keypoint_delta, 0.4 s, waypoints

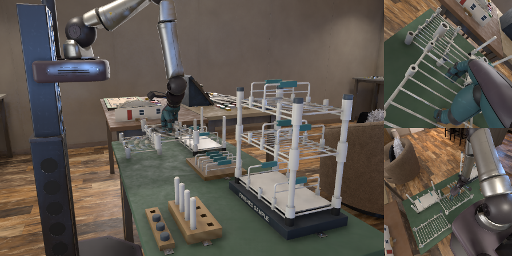R -111 311 1279, 0 100 0, -33 0 94, 65, tips 15 8 124, 24 88 125, 6 87 125, -10 42 56, -22 42 51. Base. Camera 481, 0 23 97, 100 1 0

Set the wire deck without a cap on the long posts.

R562430636496500513504500485t501515499i500492500m500492499r500500500l501500500 B500500500
